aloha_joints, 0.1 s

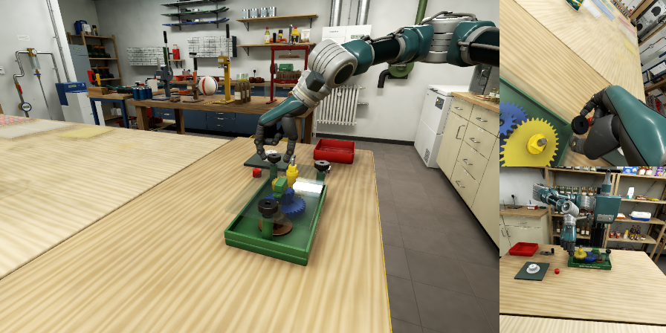R joints 115 62 -118 116 67 -58 59, 544 -210 91, -1 1 -100, 100 5 -1, 23, tips 16 20 125, 15 73 125, 7 44 74, -10 40 66, -21 39 59. Torso joints 655. Base. Camera 383 331 290, 35 -86 -37, -93 -38 -1
[2.005, 1.085, -2.055, 2.023, 1.161, -1.004, 1.034, 0.24, 0.016, 0.020, 0.125, 0.015, 0.073, 0.125, 0.007, 0.044, 0.074, -0.010, 0.040, 0.066, -0.021, 0.039, 0.059, 0.655, 0.000, 0.000, 0.000]

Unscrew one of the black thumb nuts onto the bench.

[1.937, 0.975, -1.973, 2.033, 1.058, -1.329, 1.536, 0.24, 0.015, 0.021, 0.125, 0.015, 0.073, 0.125, 0.007, 0.044, 0.074, -0.010, 0.040, 0.065, -0.021, 0.039, 0.059, 0.654, 0.000, 0.000, 0.001]
